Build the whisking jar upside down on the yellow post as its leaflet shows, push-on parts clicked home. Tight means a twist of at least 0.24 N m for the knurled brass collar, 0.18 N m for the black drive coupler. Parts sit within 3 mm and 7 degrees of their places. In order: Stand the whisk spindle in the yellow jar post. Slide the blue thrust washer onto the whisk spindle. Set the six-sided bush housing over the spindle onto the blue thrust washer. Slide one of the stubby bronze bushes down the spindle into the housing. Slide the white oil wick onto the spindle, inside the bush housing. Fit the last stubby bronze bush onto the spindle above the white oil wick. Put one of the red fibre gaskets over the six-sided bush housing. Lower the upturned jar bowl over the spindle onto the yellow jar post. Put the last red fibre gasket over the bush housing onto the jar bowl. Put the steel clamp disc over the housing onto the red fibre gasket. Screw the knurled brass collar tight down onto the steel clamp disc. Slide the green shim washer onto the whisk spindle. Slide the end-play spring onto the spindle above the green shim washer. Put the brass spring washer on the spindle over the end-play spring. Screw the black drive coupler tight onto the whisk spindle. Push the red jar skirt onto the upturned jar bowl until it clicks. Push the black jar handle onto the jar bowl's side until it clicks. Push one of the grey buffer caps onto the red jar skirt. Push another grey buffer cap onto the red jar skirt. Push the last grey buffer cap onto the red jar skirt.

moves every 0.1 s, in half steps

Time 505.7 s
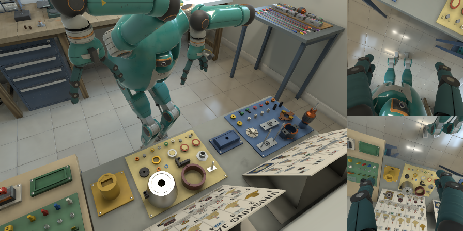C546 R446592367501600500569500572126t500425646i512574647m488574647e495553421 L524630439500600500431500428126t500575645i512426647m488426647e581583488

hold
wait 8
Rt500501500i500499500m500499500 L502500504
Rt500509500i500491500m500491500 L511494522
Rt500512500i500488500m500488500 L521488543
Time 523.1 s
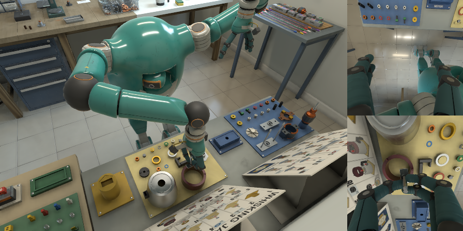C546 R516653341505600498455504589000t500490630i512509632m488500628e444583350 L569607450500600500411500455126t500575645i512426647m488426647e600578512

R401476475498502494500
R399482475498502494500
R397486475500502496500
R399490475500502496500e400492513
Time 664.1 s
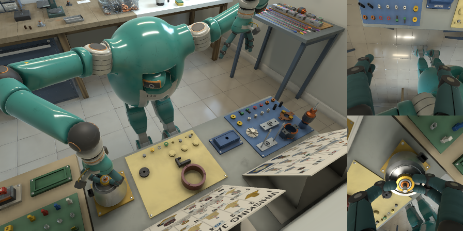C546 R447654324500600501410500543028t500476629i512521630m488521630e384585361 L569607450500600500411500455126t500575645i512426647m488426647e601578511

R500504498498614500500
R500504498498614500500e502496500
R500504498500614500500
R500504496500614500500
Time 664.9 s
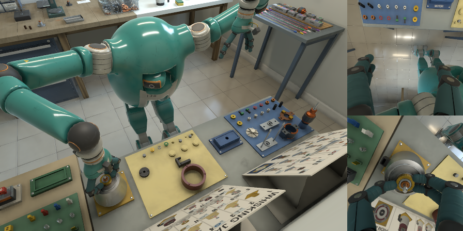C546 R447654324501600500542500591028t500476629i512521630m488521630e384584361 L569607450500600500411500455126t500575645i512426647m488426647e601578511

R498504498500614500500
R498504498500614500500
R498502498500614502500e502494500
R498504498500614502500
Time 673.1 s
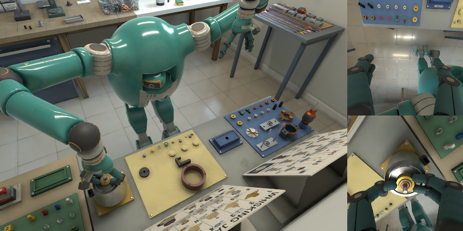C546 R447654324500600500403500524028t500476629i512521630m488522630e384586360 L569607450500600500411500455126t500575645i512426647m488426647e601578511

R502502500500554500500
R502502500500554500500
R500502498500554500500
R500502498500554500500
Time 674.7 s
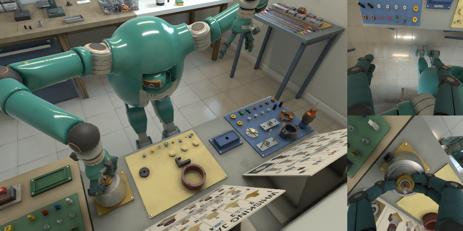C546 R447654324500600501529499596028t500476629i512521630m488522630e384585361 L569607450500600500411500455126t500575645i512426647m488426647e600577512

R500502498498554500500e500494502
R500502498498554500500
R500502498500554500500
R498502498500556500500
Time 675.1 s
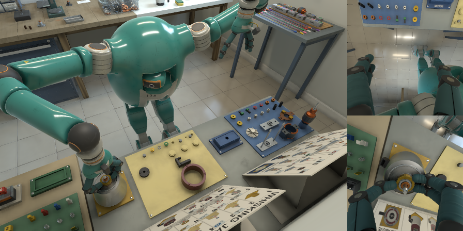C546 R447654324500600501564499577028t500476629i512521630m488522630e384584361 L569607450500600500411500455126t500575645i512426647m488426647e600578511

R498502498498556500500
R500502498498556500500
R500502498500556500500
R500502496500550500500
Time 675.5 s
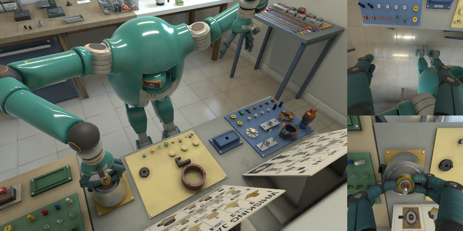C546 R447655324500600501589499546028t500476629i512520630m488522630e384585361 L569607450500600500411500455126t500575645i512426647m488426647e600578511

R500500498500488500500
hold
hold
hold
hold
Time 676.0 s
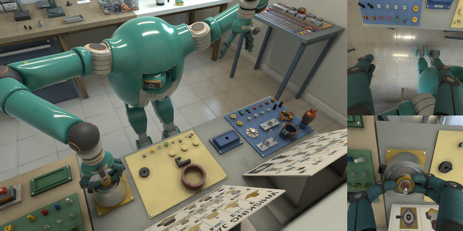C546 R447655324500600500584499554028t500476630i512520630m488522630e384585361 L569607450500600500411500455126t500575645i512426647m488426647e601578511

R500504498498512500500t500510496i500492497m500490496
R500506500498522500500t500515493i500488495m500486494
R500506500500526502500t500516492i500488494m500485493
R500506498500526502500t500517492i500487494m500484493
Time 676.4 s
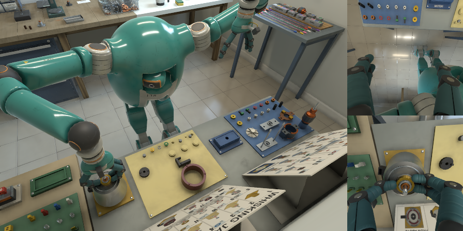C546 R447655324500600500590500543028t500476630i512520630m488522630e384585361 L569607450500600500411500455126t500575645i512426647m488426647e600578511

R500506496500528500500
R500506496500528500500
R500500498500494500500
hold
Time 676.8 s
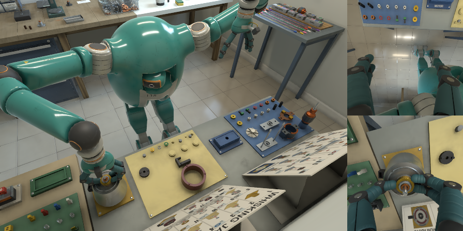C546 R447655325500600500594500535027t500476630i512518630m488522630e383585361 L569607450500600500411500455126t500575645i512426647m488426647e600578511

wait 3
Rt500512494i500493497m500489496
Rt500503499i500498499m500497499
Rt500499500i500501500m500501500
Rt500497500i500503500m500503500
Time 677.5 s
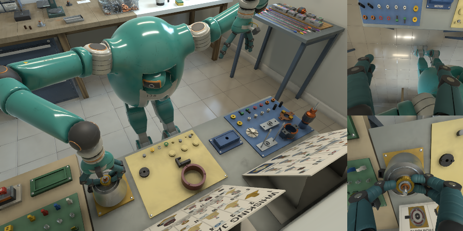C546 R447655325500600500593500538028t500475630i512519630m488522630e383585361 L569607450500600500411500455126t500575645i512426647m488426647e600578511

Rt500496500i500504500m500504500
Rt500494500i500508500m500505500
Ri500509500m500505500
R500502500t500496500i500506501m500503501
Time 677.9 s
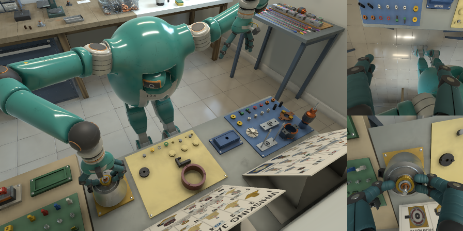C546 R447654324500600500593500538039t500471630i512526630m488527630e383585361 L569607450500600500411500455126t500575645i512426647m488426647e600578511

Rt500497500
hold
Rt500499500i500502501
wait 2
Rt500501500
Ri500502501
hold
Rt500501500
hold
Ri500503501m500501500
R500498500
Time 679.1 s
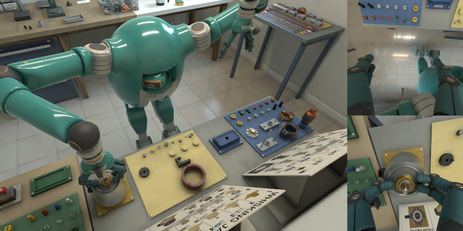C546 R447654324500600500593500538041t500470629i512528630m488528630e383585361 L569607450500600500411500455126t500575645i512426647m488426647e600578511

R500482500
R500470500500492502500t500496502i500508504m500506503
R500476500500470500500t500492508i500514514m500514514
R500490500500450500500t500482515i500515513m500517514
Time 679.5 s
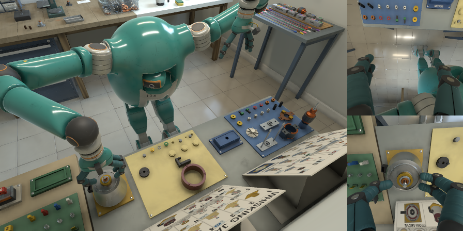C546 R447650324500600500586500551057t500465634i512540640m488538639e383584361 L569607450500600500411500455126t500575645i512426647m488426647e600578511

R500496498500442500500t500475514i500517510m500519511
R500496498502438500500i500515504m500515504
R500496500502438502500t500489502m500511502
R500496500500440502500e502496500
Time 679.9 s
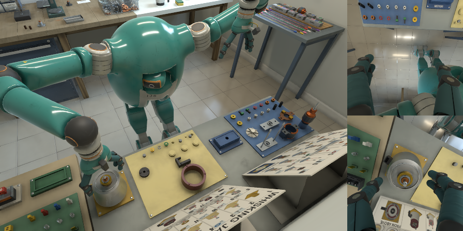C546 R447649324499600500555500583097t500442646i512557646m488556646e383585361 L569607450500600500411500455126t500575645i512426647m488426647e601578511

R500496500500440500500t500499499
R500496500500438500500
R500496500500438500500t500499500
R500496498502440500500
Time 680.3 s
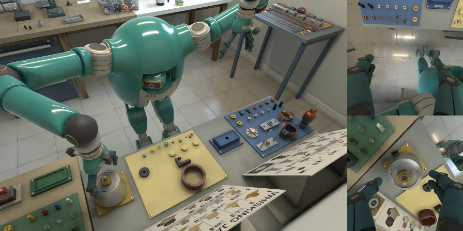C546 R447648324500600500513500599099t500441646i512558646m488558647e383584361 L569607450500600500411500455126t500575645i512426647m488426647e601578511

R500496498502438500500
R502498500500446500500
R500498500500468500500
hold
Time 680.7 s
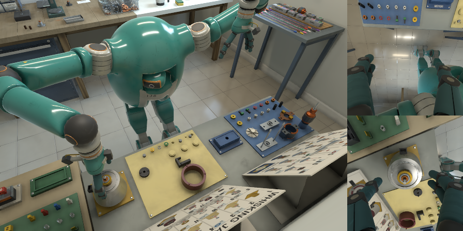C546 R447647324500600500482500598099t500441646i512558646m488558647e383585361 L569607450500600500411500455126t500575645i512426647m488426647e601578511

R500500500
hold
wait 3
R500516498
R502532496e502502498
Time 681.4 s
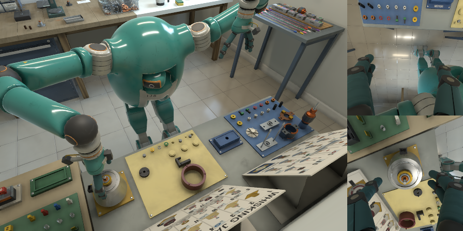C546 R447649324499600500482500598099t500441646i512558646m488558647e383585361 L569607450500600500411500455126t500575645i512426647m488426647e601578511

R502538496e502502498
R500532498
R500520502
hold
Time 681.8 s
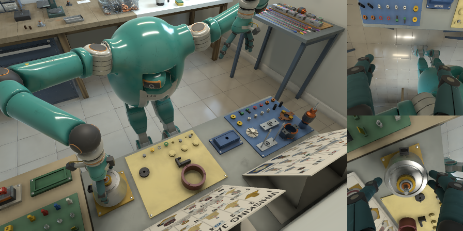C546 R447655323499600500482500598099t500441646i512558646m488558647e384586360 L569607450500600500411500455126t500575645i512426647m488426647e601578511

hold
Rt500505500i500495500m500496500
Rm500495500
Ri500494500m500495500
Rt500502500i500494500m500495500
Rt500497500i500499500m500495500
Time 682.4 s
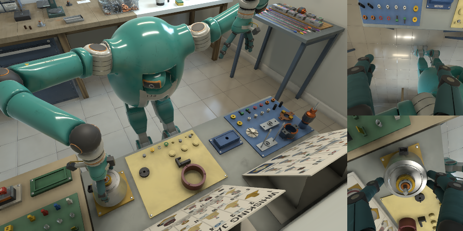C546 R447655324499600500482500598091t500445646i512553646m488553646e384586360 L569607450500600500411500455126t500575645i512426647m488426647e601578511

Rt500502500i500496500m500497500
R500500498t500511501i500490501m500492501
Rt500520500i500484500m500485500
Rt500520500i500483500m500483500
Rt500521499i500480500m500481500
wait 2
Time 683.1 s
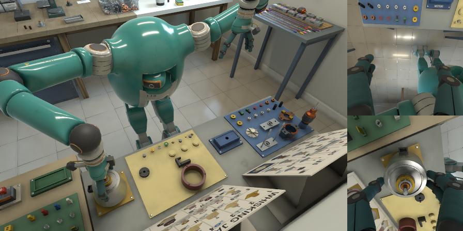C546 R447655324499600500482500598087t500447646i512552646m488552647e384586360 L569607450500600500411500455126t500575645i512426647m488426647e601578511

R500500498500500498500
hold
hold
R500500498500494500500
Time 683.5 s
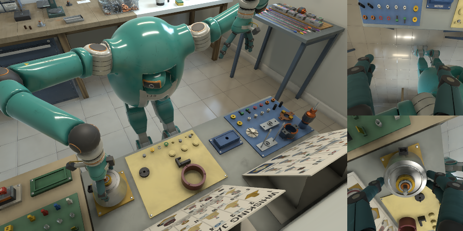C546 R447655324500600500482500598087t500447646i512552646m488552647e384586360 L569607450500600500411500455126t500575645i512426647m488426647e601578511

R500500498500488500500
R500500498500486500500
R500500498500486500500
R500500498500484500500
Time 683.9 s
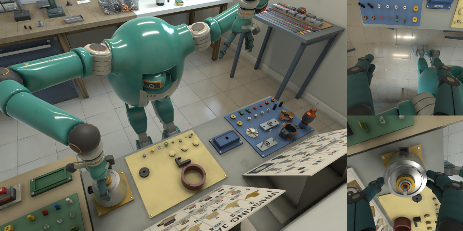C546 R447655324500600500473500596087t500447646i512552646m488552647e384586360 L569607450500600500411500455126t500575645i512426647m488426647e601578511

R500500498500484500500
R500502498500482500500
R498502496500482500500
hold
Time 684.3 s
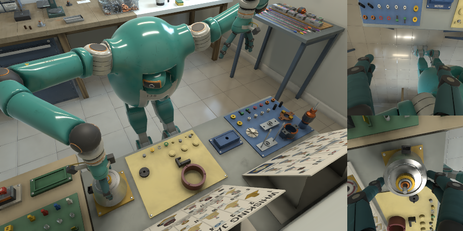C546 R448655324501600500465500594086t500448646i512552647m488551647e384587360 L569607450500600500411500455126t500575645i512426647m488426647e601578511

hold
R496502496498508502500
R496502496498518502500t500515500i500484500m500487500
R496502496500512500500t500505500i500495500m500495500
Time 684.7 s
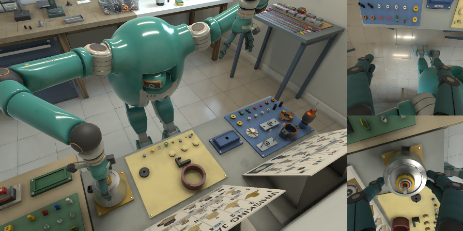C546 R448655324500600500472500596087t500448646i512552647m488551647e384587360 L569607450500600500411500455126t500575645i512426647m488426647e601578511

R496502496500504500500t500499500i500501500m500501500
Rt500498500i500502500m500502500
Rt500497500i500503500m500503500
Rt500496500i500503500m500503500
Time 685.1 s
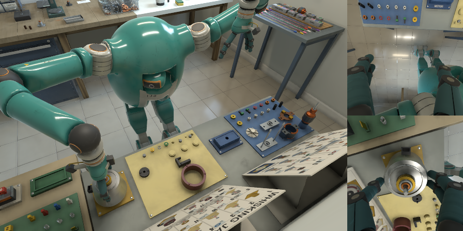C546 R447655323500600500473500596093t500445646i512555646m488555647e384587360 L569607450500600500411500455126t500575645i512426647m488426647e601578511

Rt500497500
Ri500501500
R502496500t500499500
R502484500
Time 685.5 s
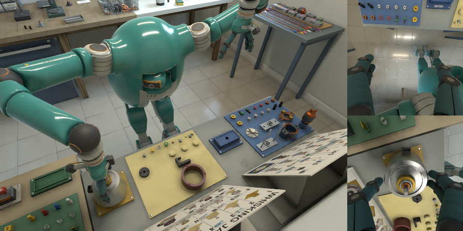C546 R447655323500600500473500596096t500443646i512557646m488556647e384587360 L569607450500600500411500455126t500575645i512426647m488426647e601578511

R500470500
R500464500
R500466500
R500480500
